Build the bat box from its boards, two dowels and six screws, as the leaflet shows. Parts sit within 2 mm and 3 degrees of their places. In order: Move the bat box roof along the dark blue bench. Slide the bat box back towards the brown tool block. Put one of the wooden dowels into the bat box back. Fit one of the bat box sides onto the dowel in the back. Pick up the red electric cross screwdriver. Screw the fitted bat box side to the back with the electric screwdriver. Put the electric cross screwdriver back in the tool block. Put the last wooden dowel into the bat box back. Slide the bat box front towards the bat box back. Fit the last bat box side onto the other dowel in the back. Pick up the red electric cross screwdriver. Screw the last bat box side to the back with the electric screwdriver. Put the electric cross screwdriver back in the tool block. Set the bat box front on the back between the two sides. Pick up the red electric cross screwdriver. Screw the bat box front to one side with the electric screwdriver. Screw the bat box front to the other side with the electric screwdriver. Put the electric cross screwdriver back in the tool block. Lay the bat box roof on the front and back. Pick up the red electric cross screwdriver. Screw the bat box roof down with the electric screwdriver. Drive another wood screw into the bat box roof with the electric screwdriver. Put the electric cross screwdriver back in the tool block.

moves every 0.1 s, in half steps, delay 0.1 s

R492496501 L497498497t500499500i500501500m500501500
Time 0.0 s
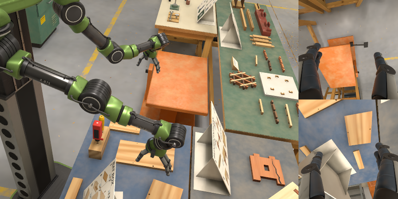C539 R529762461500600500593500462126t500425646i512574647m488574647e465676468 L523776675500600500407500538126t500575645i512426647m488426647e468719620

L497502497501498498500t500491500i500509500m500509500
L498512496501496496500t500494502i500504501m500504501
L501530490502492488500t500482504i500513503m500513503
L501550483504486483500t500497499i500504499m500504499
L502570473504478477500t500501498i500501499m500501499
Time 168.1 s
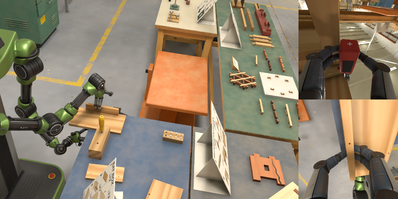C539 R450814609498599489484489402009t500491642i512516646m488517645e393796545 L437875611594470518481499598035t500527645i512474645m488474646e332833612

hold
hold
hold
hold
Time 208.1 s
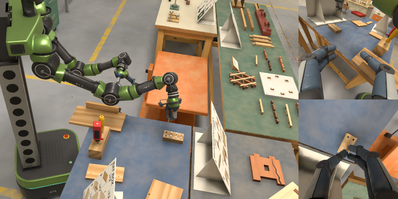C539 R557781563500600501461500592000t500491645i512509647m488504646e470760581 L493787631545535418415487448058t500538645i512463646m488463646e402800687

R497440500e502440501 L497442500e503442500
R496442502e502442501 L497444500e503442500
R496440502e502440501 L497442500e503442500
R496442502e502442501 L496444502e503442500
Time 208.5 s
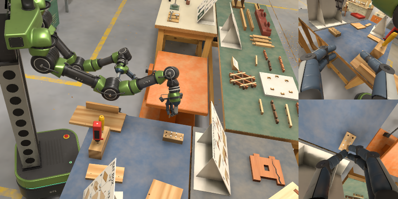C539 R556772562500600501461500592000t500491645i512509647m488504646e470751581 L493778630545535418415487448058t500538645i512463646m488463646e402791687

R497442500e502442501 L496444502e503442500
R497442500e502440501 L496442502e503442500
R497442500e502440501 L499442502e503442500
R497442503e502440501 L499442502e503442500
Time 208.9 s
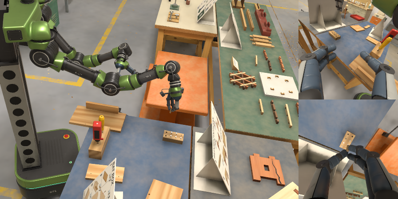C539 R556763562500600501461500592000t500491645i512509647m488504646e470742581 L493769630545535418415487448058t500538645i512463646m488463646e402782687

R497444503e502442501 L499444502e503442500
R497440503e502440501 L497442500e503442500
R497442500e502440501 L496442502e503442500
R497442500e502440501 L496444502e503442500
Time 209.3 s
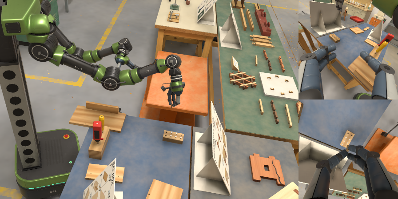C539 R557754563500600501461500592000t500491645i512509647m488504646e470733581 L493760630545535418415487448058t500538645i512463646m488463646e402773687

R497442500e502440501 L496442502e503442500
R496442502e502442501 L499444502e503442500
R496440502e502442501 L499442502e504442501
R496442502e502442501 L499444502e503444500
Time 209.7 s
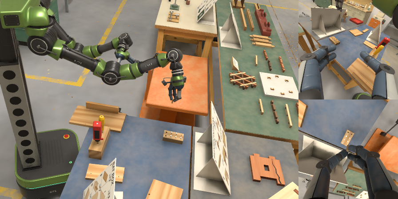C539 R557745562500600501461500592000t500491645i512509647m488504646e470725581 L493751630545535418415487448058t500538645i512463646m488463646e402764687

R496442502e502442501 L496444502e503444500
R496442502e502442501 L496444502e503444500
R496446502e502442501 L496446502e503444500
R496444502e502442501 L497444500e503442500
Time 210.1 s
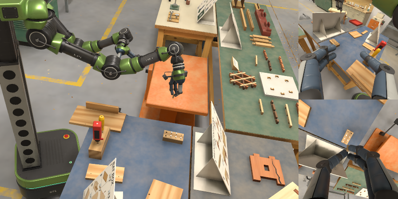C539 R556736562500600501461500592000t500491645i512509647m488504646e470716581 L493742631545535418415487448058t500538645i512463646m488463646e402755687

R497442500e502440501 L497442500e503442500
R497442500e502440501 L497442500e504442501
R497442500e502440501 L496444502e503442500
R496442502e502440501 L496442502e503442500
